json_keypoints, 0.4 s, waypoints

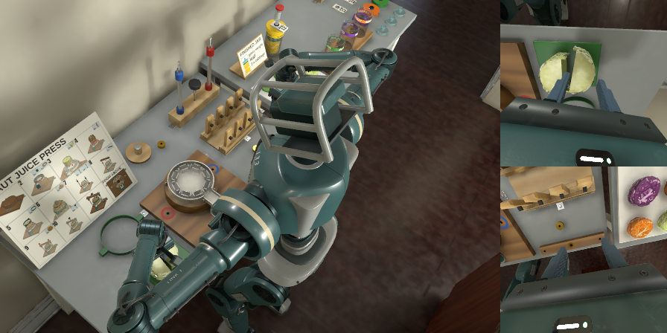R 289 -356 203, -1 -1 -100, -1 -100 1, 64. L 256 320 86, 1 0 -100, 20 98 0, 51. Base. Camera -175 659 1395, 26 -50 -82, -80 -59 11
{"right": {"points": [289.7, -354.5, 322.6, 289.3, -314.2, 202.1, 288.7, -398.0, 203.2]}, "left": {"points": [254.6, 320.3, 206.4, 263.2, 354.9, 86.5, 249.3, 285.7, 86.3]}, "base": [0.0, 0.0, 0.000]}

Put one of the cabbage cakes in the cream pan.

{"right": {"points": [289.6, -354.5, 322.8, 289.3, -314.1, 202.3, 288.7, -398.0, 203.4]}, "left": {"points": [254.2, 321.8, 178.6, 262.8, 356.3, 58.7, 248.9, 287.1, 58.6]}, "base": [-0.1, 0.0, 0.000]}
